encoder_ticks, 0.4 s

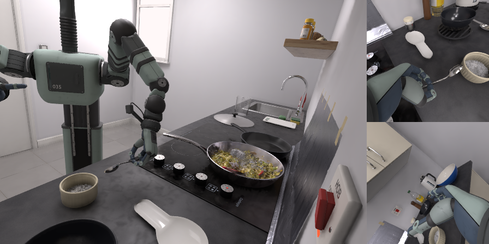R joints 119 33 31 133 -61 55 -1, 504 -25 246, 43 89 17, 90 -40 -19, 81, tips 13 -10 103, 18 89 104, 3 90 105, -11 90 102. L joints 130 4 -36 103 -45 0 41, 535 302 54, 5 -61 -79, -78 -52 35, 0, tips 15 -31 91, 17 -42 92, 6 -38 53, -9 -36 47. Torso joints 752. Camera 1086 306 387, -92 24 -32, 21 97 12
3397,2418,2401,3566,1349,2679,2032,81,13,-10,103,18,89,104,3,90,105,-11,90,102,3529,2092,1640,3219,1541,2044,2511,0,15,-31,91,17,-42,92,6,-38,53,-9,-36,47,752

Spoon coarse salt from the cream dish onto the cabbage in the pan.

3398,2418,2401,3567,1349,2679,2032,81,13,-10,103,18,89,104,3,90,105,-11,90,102,3560,2066,1676,3220,1579,1916,2714,0,17,-42,85,18,-34,86,6,-38,53,-9,-36,47,752
